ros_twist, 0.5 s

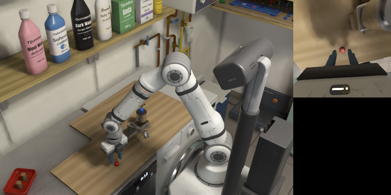R 433 227 51, 0 0 -100, -18 -98 0, 36. Base. Camera -306 886 1147, 51 -61 -61, -77 -64 0

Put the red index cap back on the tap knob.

twist: {linear: {x: -0.002, y: 0.000, z: -0.041}, angular: {x: -0.01, y: 0.01, z: 0.02}}
gripper: {position: 0.036}
cmd_vel: {linear: {x: 0.000, y: 0.000}, angular: {z: 0.000}}
